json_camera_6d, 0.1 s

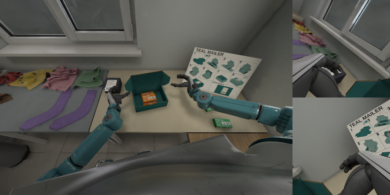R 198 -115 649, -79 -27 55, 57 -66 49, 78, tips 15 0 124, 22 92 125, 4 94 125. L -151 -44 600, 46 -52 72, 88 37 -29, 80, tips 15 1 125, 21 -94 126, 4 -94 125. Base. Head -13 56. Camera 645, 0 -56 -83
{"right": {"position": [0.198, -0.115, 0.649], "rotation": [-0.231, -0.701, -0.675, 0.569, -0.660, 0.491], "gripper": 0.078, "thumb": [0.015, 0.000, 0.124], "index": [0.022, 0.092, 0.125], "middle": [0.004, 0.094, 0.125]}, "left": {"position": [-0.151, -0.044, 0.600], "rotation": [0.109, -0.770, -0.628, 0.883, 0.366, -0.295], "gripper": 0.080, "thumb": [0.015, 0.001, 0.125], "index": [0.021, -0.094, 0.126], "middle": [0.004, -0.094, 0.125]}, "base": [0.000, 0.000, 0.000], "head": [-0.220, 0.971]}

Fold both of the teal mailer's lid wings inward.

{"right": {"position": [0.207, -0.125, 0.660], "rotation": [-0.214, -0.671, -0.710, 0.584, -0.670, 0.458], "gripper": 0.053, "thumb": [0.015, 0.014, 0.124], "index": [0.022, 0.078, 0.125], "middle": [0.004, 0.081, 0.125]}, "left": {"position": [-0.172, -0.047, 0.605], "rotation": [0.110, -0.741, -0.663, 0.900, 0.357, -0.250], "gripper": 0.059, "thumb": [0.015, -0.010, 0.125], "index": [0.021, -0.082, 0.126], "middle": [0.004, -0.082, 0.125]}, "base": [0.000, 0.000, 0.000], "head": [-0.221, 0.971]}
